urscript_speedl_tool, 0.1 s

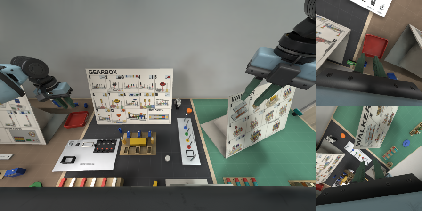R 268 214 214, 0 100 0, 82 0 -57, 24. L -451 403 349, 1 100 0, -98 1 -18, 24. Base. Head 0 49. Camera 1311, 0 76 66, 100 0 0

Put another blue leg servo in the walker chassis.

speedl(in_tool([0.000, 0.000, 0.000, 0.00, 0.00, 0.00]), a=5) # right
rq_move(199) # right
speedl(in_tool([-0.136, -0.002, 0.012, 0.00, 0.00, 0.00]), a=5) # left
rq_move(199) # left
set_base([0.000, 0.000, 0.00])
set_head([0.00, 0.00])
